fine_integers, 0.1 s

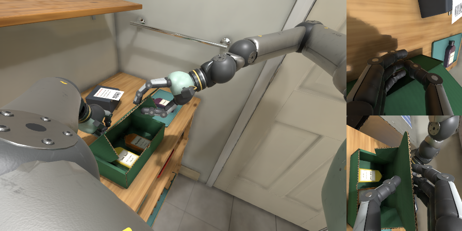R 537 -135 246, 65 62 -44, 55 2 83, 14, tips 0 -16 144, 23 22 147, 0 16 147, -23 14 146. L 706 -139 71, 10 -56 -83, -14 -83 54, 0, tips 0 8 145, 23 -4 146, 0 -7 147, -23 -3 146. Base. Camera 327 171 522, 28 -72 -63, -88 -45 13
53694,-13521,24586,13943,20656,15088,1424,0,-1586,14447,2303,2238,14659,0,1608,14658,-2303,1382,14639,70558,-13873,7135,25474,-1463,1796,0,0,792,14475,2303,-360,14592,0,-656,14742,-2303,-259,14605,0,0,0

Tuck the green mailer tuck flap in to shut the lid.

53662,-13460,24592,13940,20656,15082,1065,0,-1133,14447,2303,2257,14654,0,1737,14649,-2303,825,14640,70524,-13878,7163,25483,-1457,1795,0,0,564,14370,2303,-320,14572,0,-343,14631,-2303,-209,14582,-1,0,2
